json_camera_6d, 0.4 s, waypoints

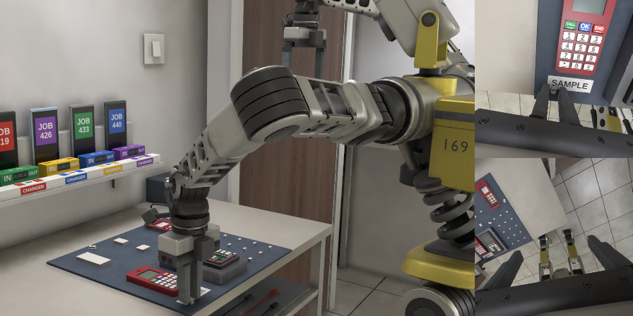R 167 -206 1362, -2 98 21, 73 -13 67, 110. L -86 245 976, -2 98 20, 64 -15 75, 16. Base. Camera 466, 2 -98 -20
{"right": {"position": [0.167, -0.206, 1.362], "rotation": [-0.684, -0.165, 0.711, 0.729, -0.125, 0.673], "gripper": 0.110}, "left": {"position": [-0.086, 0.245, 0.976], "rotation": [-0.768, -0.146, 0.624, 0.640, -0.145, 0.754], "gripper": 0.016}, "base": [0.000, 0.000, 0.000]}

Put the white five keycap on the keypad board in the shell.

{"right": {"position": [0.167, -0.206, 1.362], "rotation": [-0.684, -0.165, 0.711, 0.729, -0.125, 0.673], "gripper": 0.110}, "left": {"position": [-0.086, 0.247, 0.976], "rotation": [-0.768, -0.146, 0.623, 0.640, -0.145, 0.755], "gripper": 0.008}, "base": [0.000, 0.000, 0.000]}
